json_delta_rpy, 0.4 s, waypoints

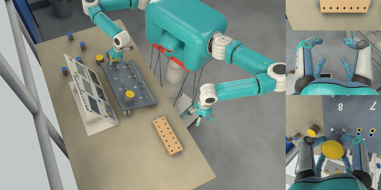R 366 -219 174, 13 -31 -94, 92 39 0, 50, tips 0 -31 122, 31 0 122, 0 32 122, -31 0 122. L 324 402 215, 0 1 -100, 43 -90 -1, 70, tips 0 42 123, 42 0 123, 0 -42 123, -42 0 123. Base. Camera 926 605 1303, -38 -38 -84, -71 70 0

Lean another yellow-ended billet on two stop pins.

{"right": {"position": {"x": 5.4, "y": -0.7, "z": -18.4}, "rotation": {"roll": 0.8, "pitch": -2.4, "yaw": 0.3}, "grip": 0.28, "thumb": {"thumb_x": 0.0, "thumb_y": 28.7, "thumb_z": -15.1}, "index": {"index_x": -38.2, "index_y": 0.0, "index_z": -21.2}, "middle": {"middle_x": 0.0, "middle_y": -39.1, "middle_z": -22.1}, "ring": {"ring_x": 38.6, "ring_y": 0.0, "ring_z": -21.9}}, "left": {"position": {"x": -0.4, "y": 0.2, "z": 0.1}, "grip": 0.55, "thumb": {"thumb_x": 0.0, "thumb_y": -0.2, "thumb_z": 0.0}, "index": {"index_x": 0.1, "index_y": 0.0, "index_z": 0.0}, "middle": {"middle_x": 0.0, "middle_y": 0.1, "middle_z": 0.1}, "ring": {"ring_x": 0.1, "ring_y": 0.0, "ring_z": 0.1}}}
